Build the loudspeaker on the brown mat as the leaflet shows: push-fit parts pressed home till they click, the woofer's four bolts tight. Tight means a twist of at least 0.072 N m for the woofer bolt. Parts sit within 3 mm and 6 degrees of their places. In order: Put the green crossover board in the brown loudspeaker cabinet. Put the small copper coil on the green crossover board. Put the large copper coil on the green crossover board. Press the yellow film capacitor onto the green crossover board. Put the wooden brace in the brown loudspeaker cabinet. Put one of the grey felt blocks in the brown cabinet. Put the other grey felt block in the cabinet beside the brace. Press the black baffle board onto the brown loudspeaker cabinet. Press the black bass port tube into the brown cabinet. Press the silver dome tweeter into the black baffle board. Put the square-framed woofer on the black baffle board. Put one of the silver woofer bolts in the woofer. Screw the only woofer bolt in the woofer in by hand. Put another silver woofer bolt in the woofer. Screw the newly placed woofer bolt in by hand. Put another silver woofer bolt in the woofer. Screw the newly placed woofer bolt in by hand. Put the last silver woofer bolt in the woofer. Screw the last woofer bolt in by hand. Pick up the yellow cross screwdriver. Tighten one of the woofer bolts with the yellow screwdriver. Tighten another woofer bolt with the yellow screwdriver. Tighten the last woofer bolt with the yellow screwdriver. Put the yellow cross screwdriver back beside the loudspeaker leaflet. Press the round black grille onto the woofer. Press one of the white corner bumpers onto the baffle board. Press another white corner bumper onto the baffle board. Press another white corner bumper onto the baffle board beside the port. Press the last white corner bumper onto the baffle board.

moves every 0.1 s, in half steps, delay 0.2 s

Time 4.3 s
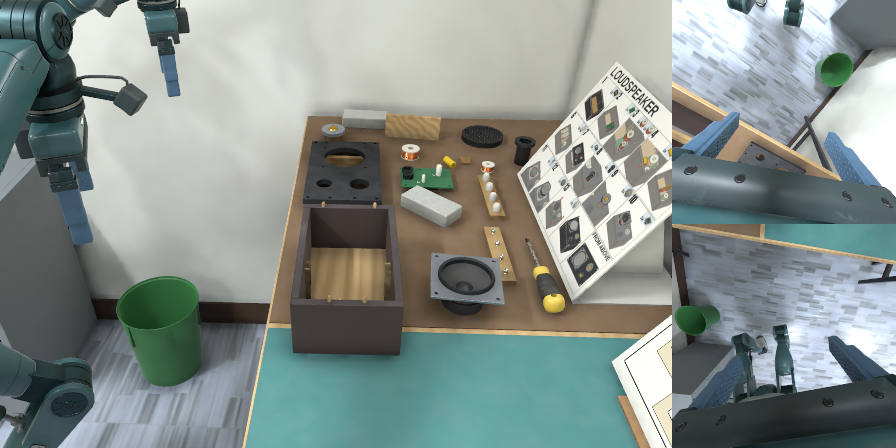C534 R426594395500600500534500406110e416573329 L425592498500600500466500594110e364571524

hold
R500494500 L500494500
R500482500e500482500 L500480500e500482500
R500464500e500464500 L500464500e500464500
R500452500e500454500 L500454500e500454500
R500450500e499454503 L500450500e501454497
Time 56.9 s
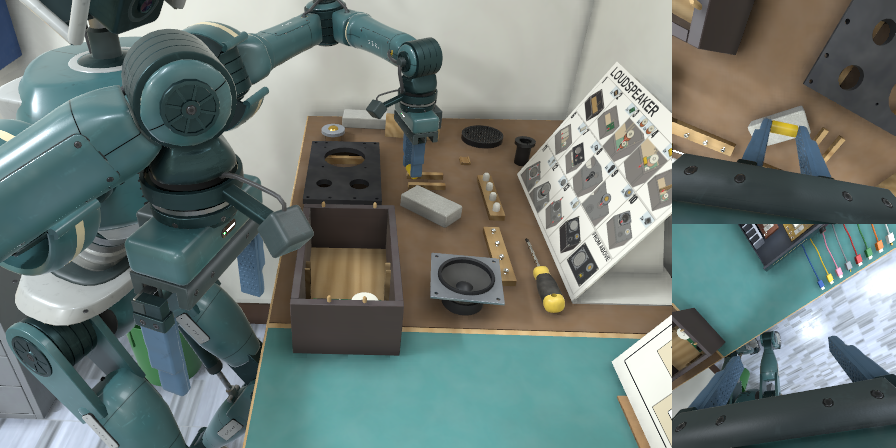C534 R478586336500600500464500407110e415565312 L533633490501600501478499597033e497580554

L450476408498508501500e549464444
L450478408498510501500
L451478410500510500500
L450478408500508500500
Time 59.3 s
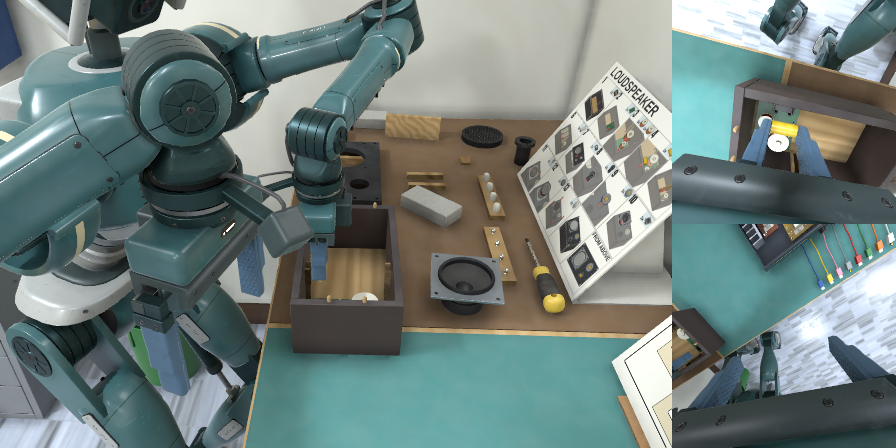C534 R478586336500600500464500407110e415565312 L496637418500600500501500600033e523566485

L500550500
L500526500
hold
hold
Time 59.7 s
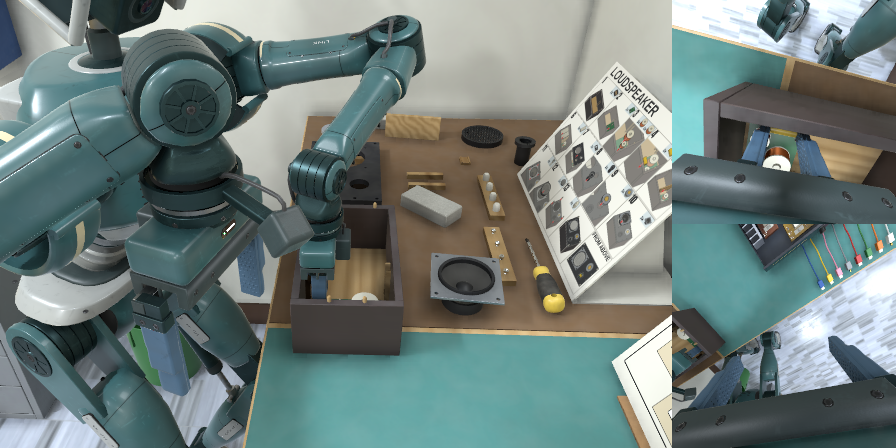C534 R478586336500600500464500407110e415565312 L496649418500600500501500600033e524572483

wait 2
L500500500
hold
L500502500
L500504500
L500506500
L500508500
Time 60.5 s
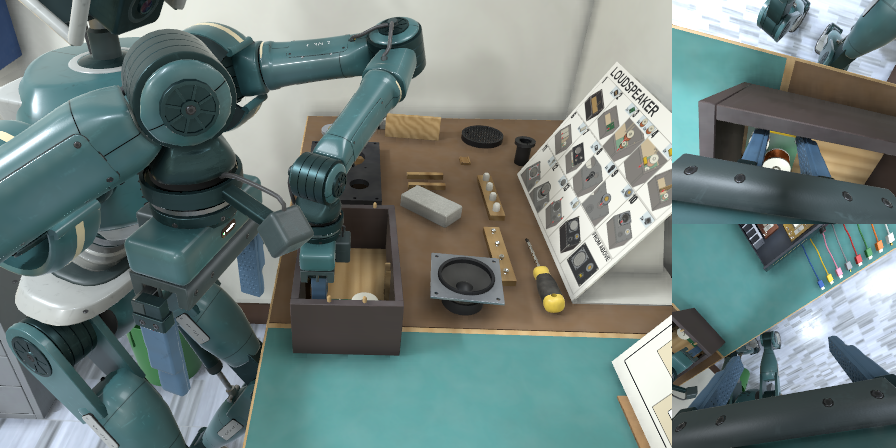C534 R478586336500600500464500407110e415565312 L496649418500600500501500600033e524572483

L500508500
L500508500
L500510500
L501512502
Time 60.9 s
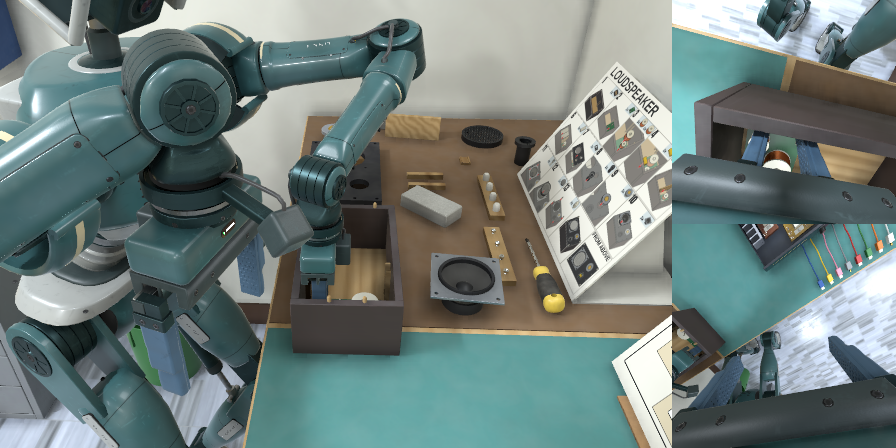C534 R478586336500600500464500407110e415565312 L496650418500600500501500600033e525573483

L501514502
L500514500
L500514500
L500500500
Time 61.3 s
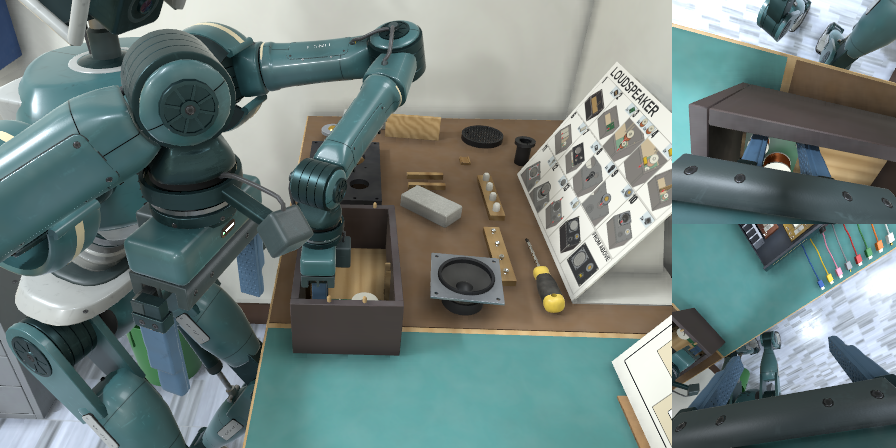C534 R478586336500600500464500407110e415565312 L496652418500600500501500600033e525574483

hold
hold
hold
hold
hold
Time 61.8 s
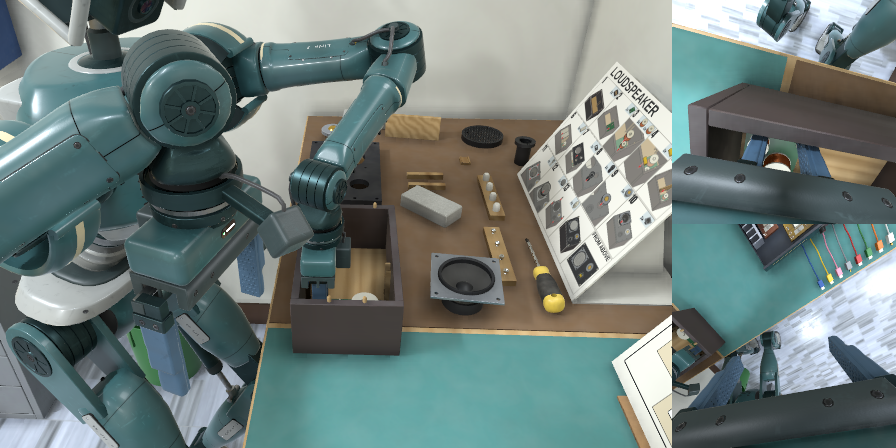C534 R478586336500600500464500407110e415565312 L496652418500600500501500600033e525574483

L500500500500500500514
L501500502500500500507
hold
hold
L500498500
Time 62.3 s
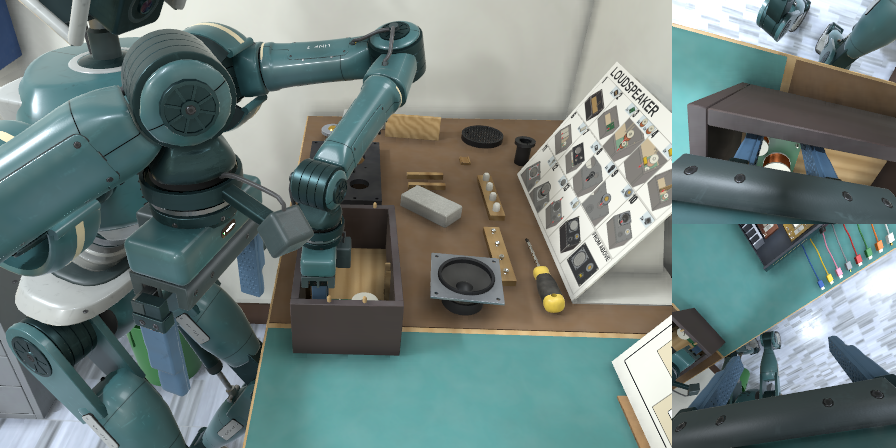C534 R478586336500600500464500407110e415565312 L496652418500600500501500600040e525574483

L500474500
L500444500
L500416500
L502404504500498500500
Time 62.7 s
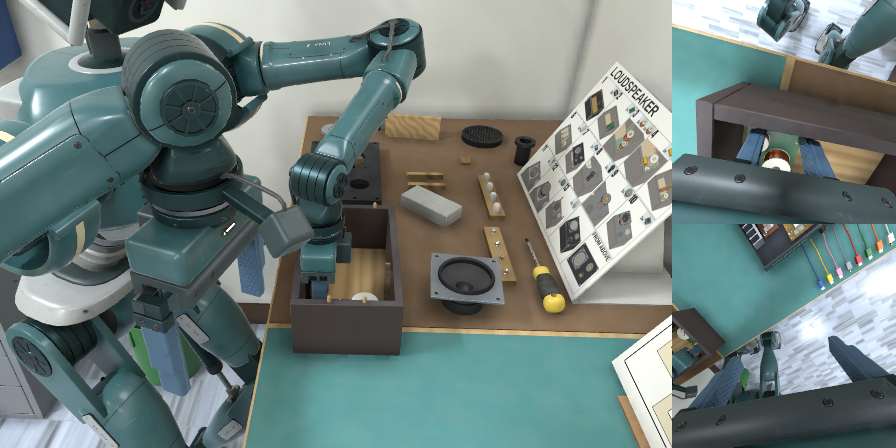C534 R478586336500600500464500407110e415565312 L496646418500600500501500600040e524571484

L508418527500486500500
L515448555502470499488
L525476581502458499500e491478590
L531494600500448500500
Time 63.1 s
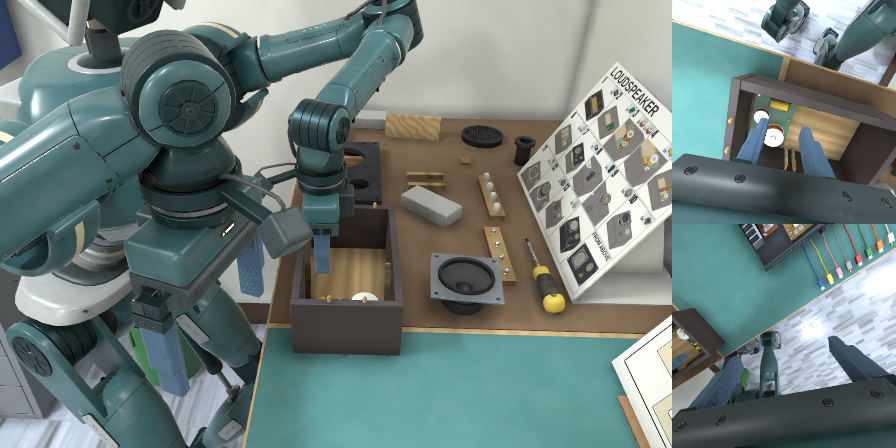C534 R478586336500600500464500407110e415565312 L497629424501600500490500599040e523562493

L532502606500444500500
L533504608500444500500
L533504608501444502500
L533502608503444501500e449520617
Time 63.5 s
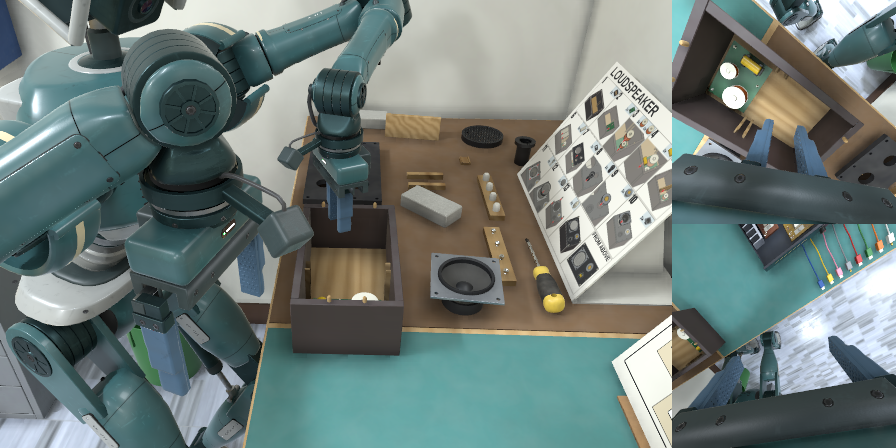C534 R478586336500600500464500407110e415565312 L504628446501600500452501587028e518563519

L533502608502444499500
L533502608502444499500
L533504608502444499500
L535504607502444499500
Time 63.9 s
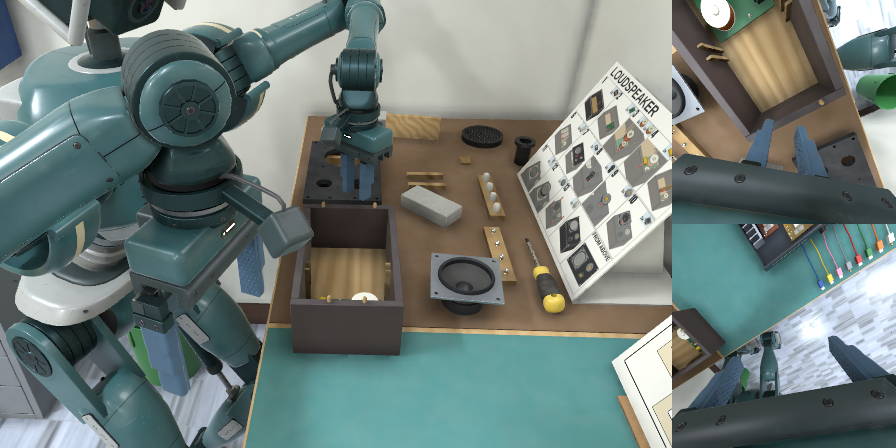C534 R478586336500600500464500407110e415565312 L511629470500600500420500560028e505570545

L535504607502444499500
L536502609502444499500
L536502609502444499500
L533502608503444501500
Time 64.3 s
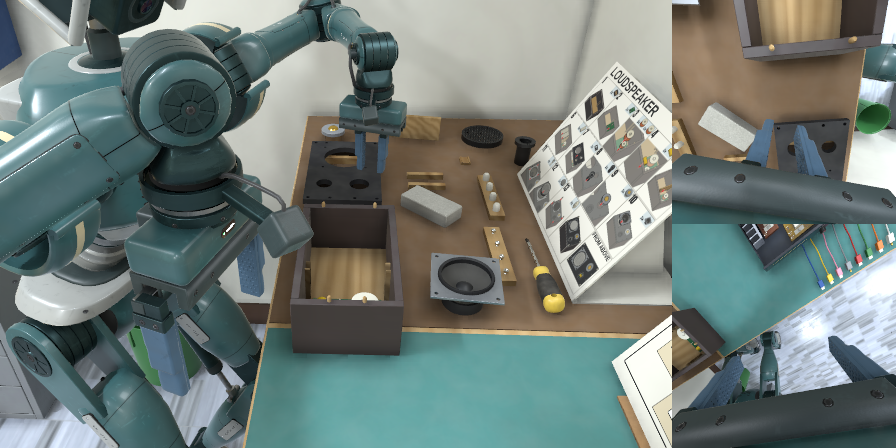C534 R478586336500600500464500407110e415565312 L518630493500600500402500521028e486583561

L534504610503444501500
L537504611502444499500e444538517
L536502609502444499500e455534512
L536502609502444499500e466524507
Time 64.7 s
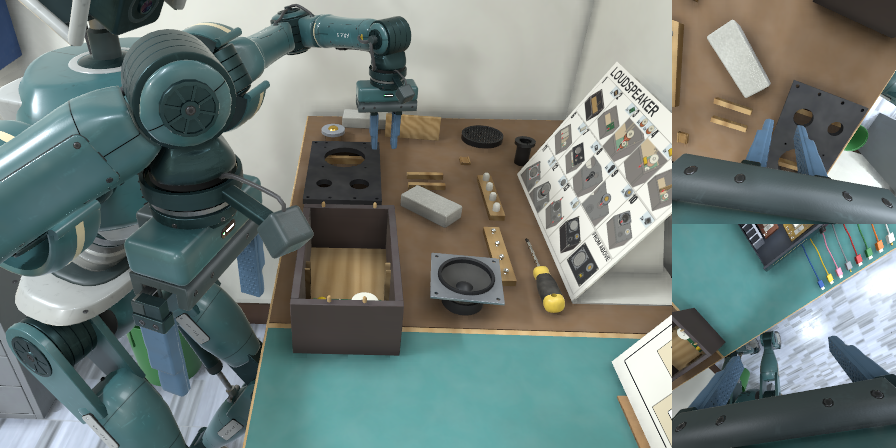C534 R478586336500600500464500407110e415565312 L525630517500600500402500479028e472592567

L535502612502444499500e473518504
L535502612502444499500e484508503
L534502610502444499500e492504502
L534502610504444500500e500502500
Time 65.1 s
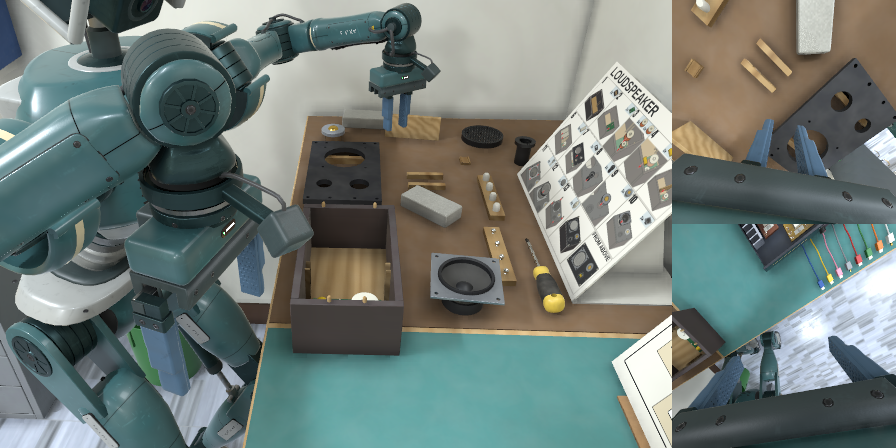C534 R478586336500600500464500407110e415565312 L532631540500600499419499441028e465596569

L535500607502444499500e508494498
L536502609502444499500e514490498
L536502609502444499500e522486496
L534502606504446498500
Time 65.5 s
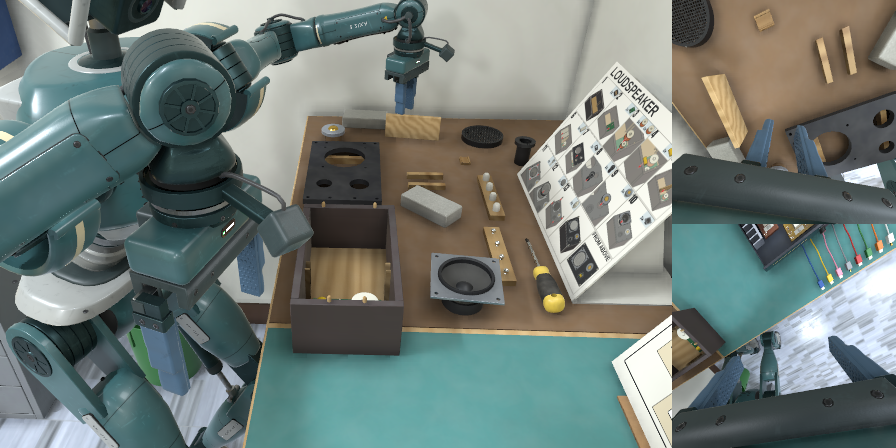C534 R478586336500600500464500407110e415565312 L538632564499600499451499413028e466596569

L529500586504456498500
L522498561502470499500
L513498533502484499500
L506498513
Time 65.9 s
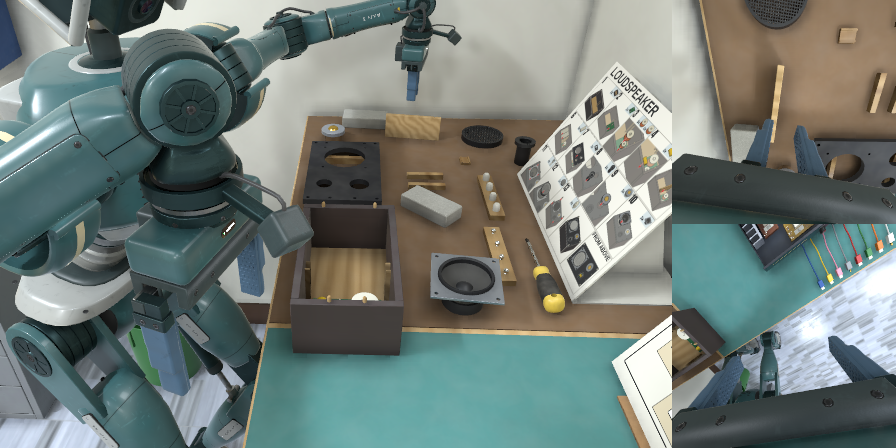C534 R478586336500600500464500407110e415565312 L544632582500600499482499402028e472592567

hold
hold
hold
hold
L502502499
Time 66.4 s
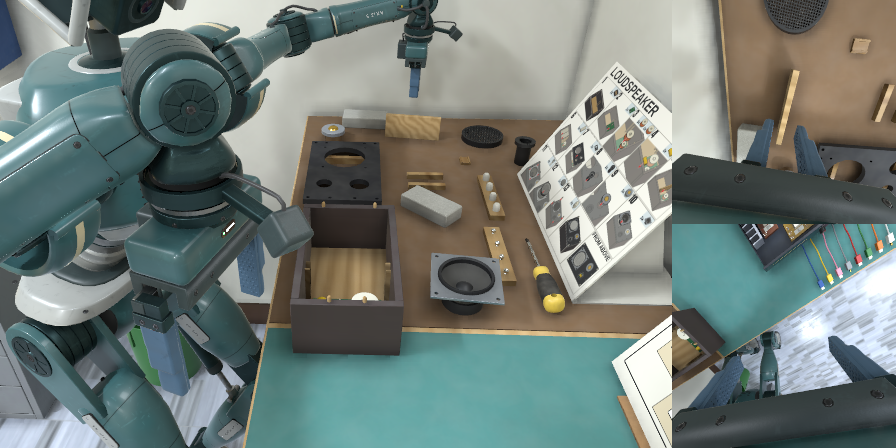C534 R478586336500600500464500407110e415565312 L544632584500600500484500401028e473591567

hold
hold
hold
L503526496500498500500
L505552496
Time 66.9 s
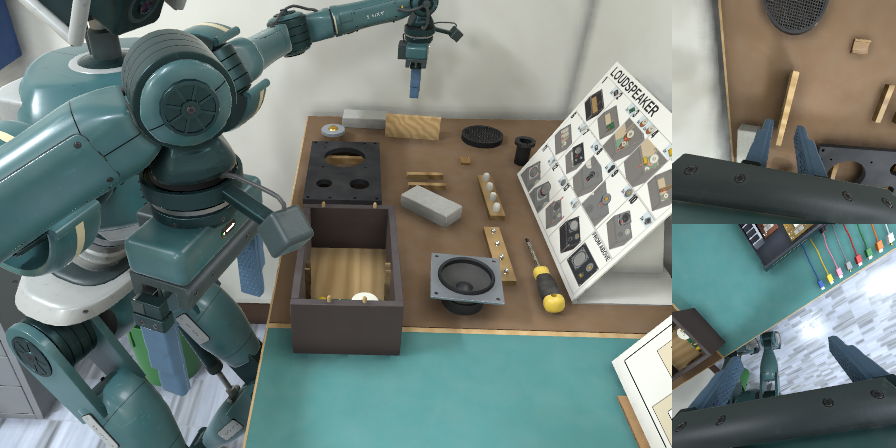C534 R478586336500600500464500407110e415565312 L544632584500600500484500401028e473591567

L503562496500498500500
L501558497500498500500
L501552497
L501542497
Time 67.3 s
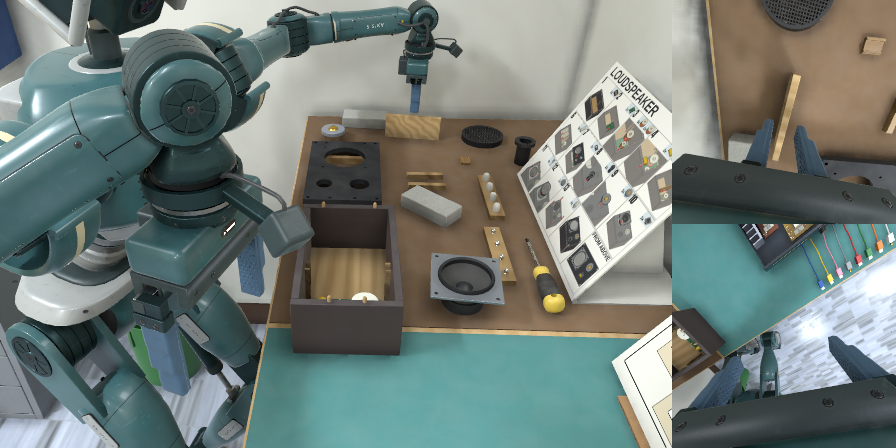C534 R478586336500600500464500407110e415565312 L545646583499600501485501401028e472591567

L500524500
hold
hold
hold
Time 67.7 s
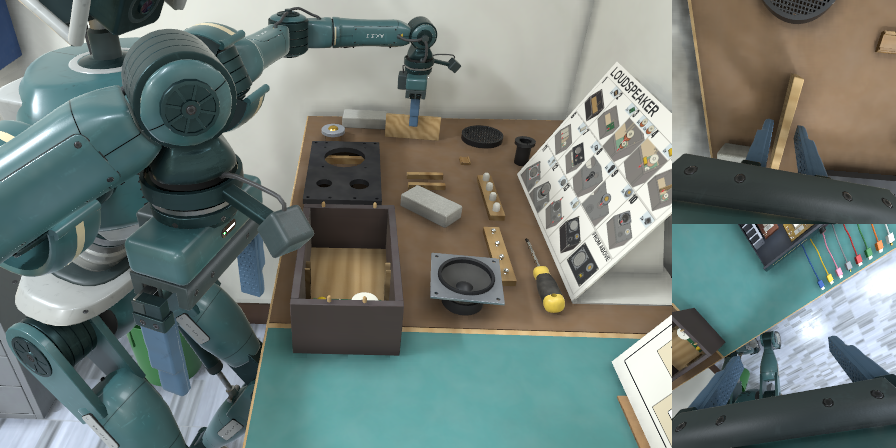C534 R478586336500600500464500407110e415565312 L545650583500600501485501401028e472591567

L500500500500500500472
hold
hold
hold
hold
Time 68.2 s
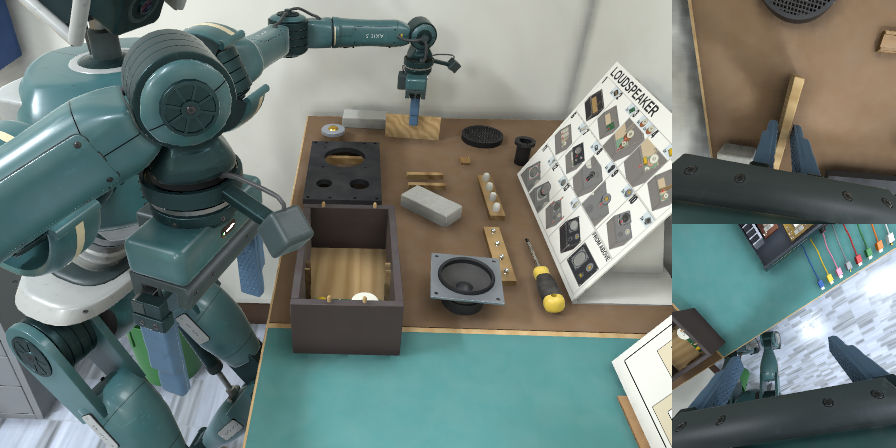C534 R478586336500600500464500407110e415565312 L545650583500600501485501401010e472591567

hold
L500484500
L500458500
L498442486e497508499
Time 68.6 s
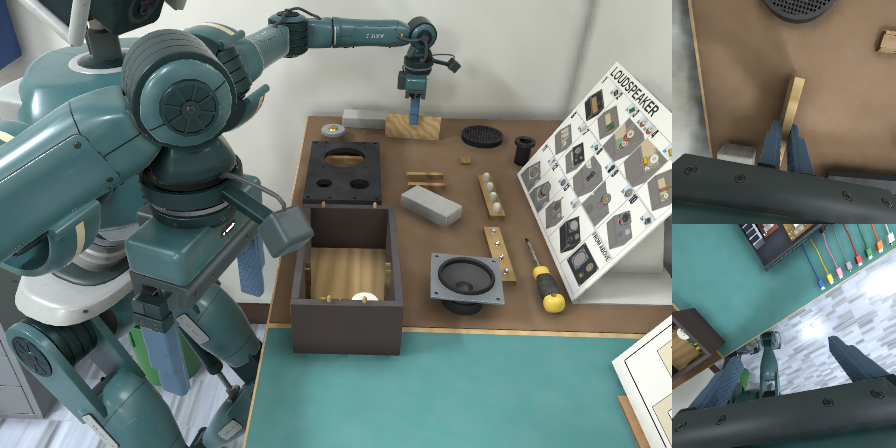C534 R478586336500600500464500407110e415565312 L545649583500600501485501401009e472591567

L489440463
L484450437500502500500
L477468414500504500500
L473480400500504500500
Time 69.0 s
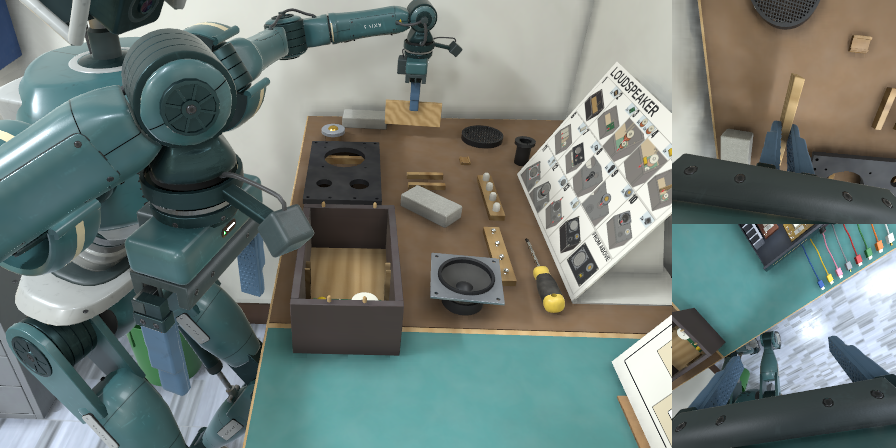C534 R478586336500600500464500407110e415565312 L543637575500600501485501401009e470593568

L471484396499504503500
L472486394499504503500e496508500
L472484394498504501500
L473484396498504501500
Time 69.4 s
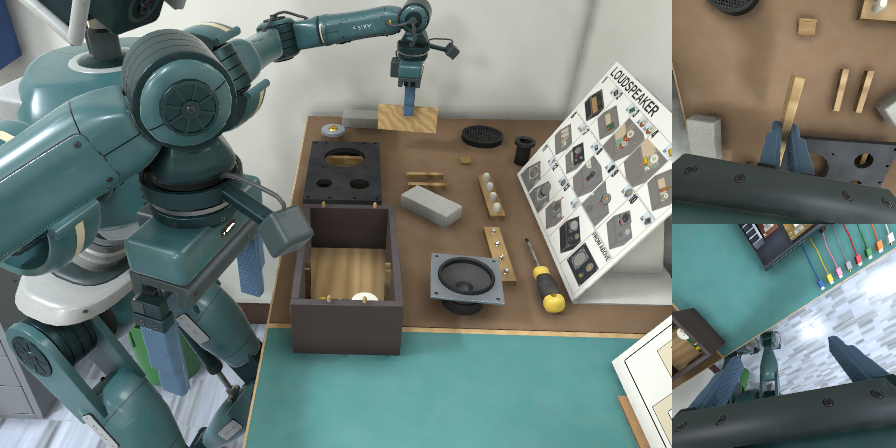C534 R478586336500600500464500407110e415565312 L537632550500600502481502402009e467595568

L470486395498504501500
L472484394498504501500
L472484394496504502500
L472484394498504501500
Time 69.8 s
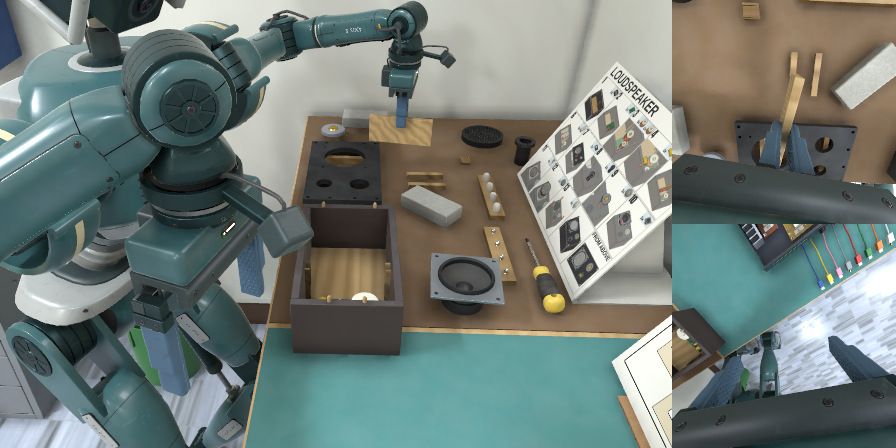C534 R478586336500600500464500407110e415565312 L532629531501600502479502402009e470593568

L471484392498504501500
L472484394498506501500
L472486394
L472486394499504503500
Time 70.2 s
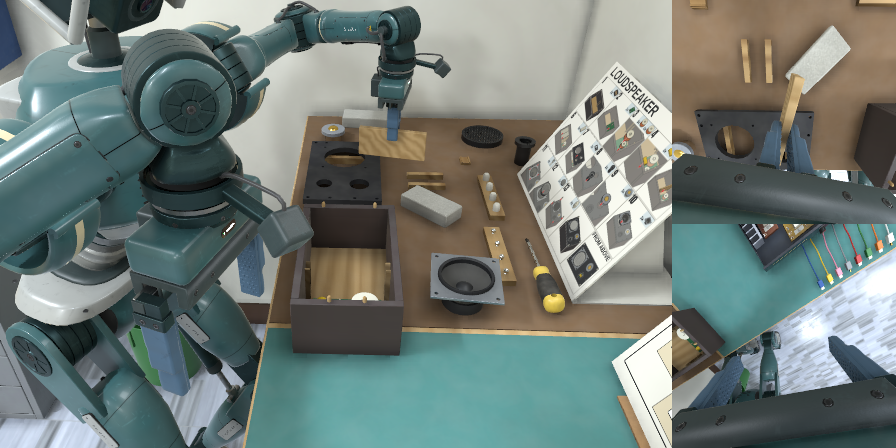C534 R478586336500600500464500407110e415565312 L525625505501600501475502403009e480586564

L472484394499504503500e569444454
L472484394498504501500
L473482396498504501500
L472484394498504501500
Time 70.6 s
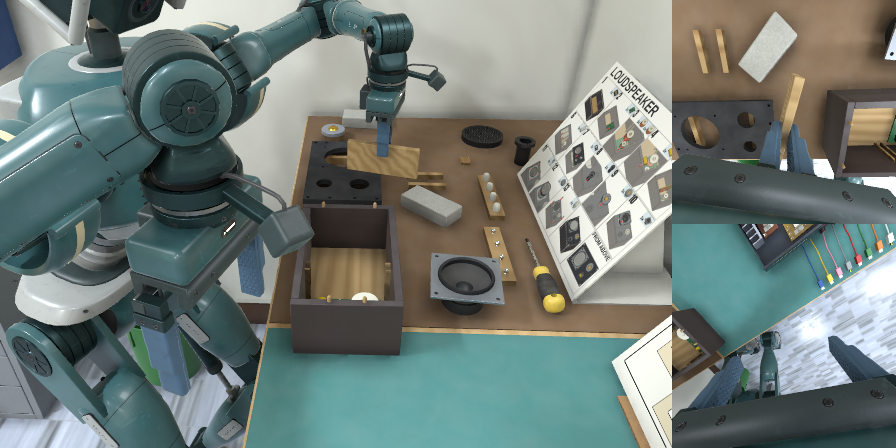C534 R478586336499600500464500407110e415565312 L520622485500600502473502404009e495575555

L472484394498504501500
L472484394496504502500e554448408
L471484392496504502500e547448403
L471484392498504501500
